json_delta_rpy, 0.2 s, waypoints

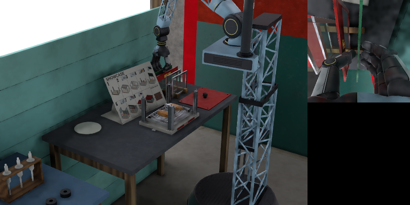R 656 -187 159, 0 0 -100, 99 -11 0, 14, tips 0 -20 176, 30 18 178, 0 17 178, -30 17 178. Base. Camera -816 2552 1275, 45 -80 -40, -87 -49 0

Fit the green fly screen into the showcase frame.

{"arm": {"position": {"x": 0.2, "y": -0.4, "z": -1.0}, "rotation": {"roll": 0.0, "pitch": -0.1, "yaw": 0.0}, "grip": 0.02, "thumb": {"thumb_x": 0.0, "thumb_y": 5.3, "thumb_z": 0.0}, "index": {"index_x": 0.0, "index_y": -5.3, "index_z": 0.0}, "middle": {"middle_x": 0.0, "middle_y": -4.3, "middle_z": 0.0}, "ring": {"ring_x": 0.0, "ring_y": -4.4, "ring_z": 0.0}}}
